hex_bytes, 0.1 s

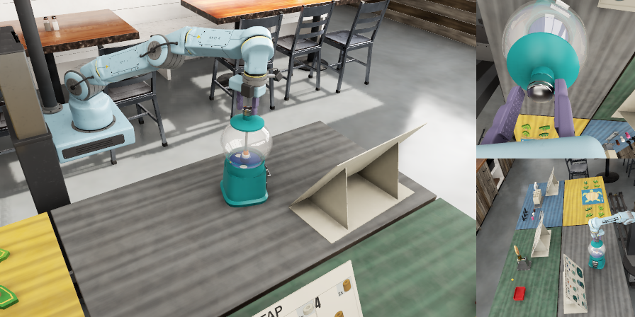R 62 556 1024, 0 100 0, 80 0 -60, 41. Base. Camera 879, 2 58 81, 100 -3 0

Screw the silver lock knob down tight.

8298018007FA8025B66E9800800800
